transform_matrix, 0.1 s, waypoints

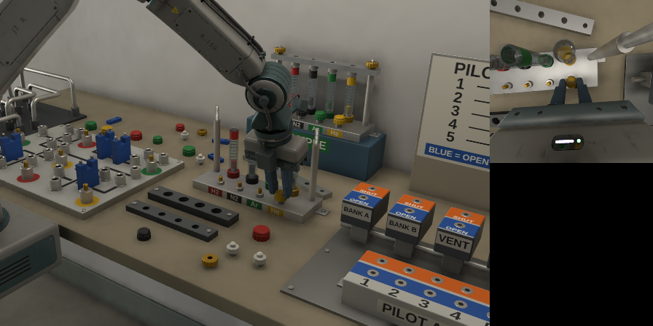R 474 -399 902, 27 0 -96, 0 -100 0, 21. Base. Camera -357 -849 1369, 77 49 -40, 55 -84 3
matrix: 0.963 0.004 0.271 0.474 0.005 -1.000 -0.003 -0.399 0.271 0.004 -0.963 0.902; gripper: 0.021
base: 0.000 0.000 0.000

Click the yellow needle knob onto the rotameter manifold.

matrix: 0.966 0.004 0.258 0.474 0.004 -1.000 0.000 -0.399 0.258 0.001 -0.966 0.904; gripper: 0.000
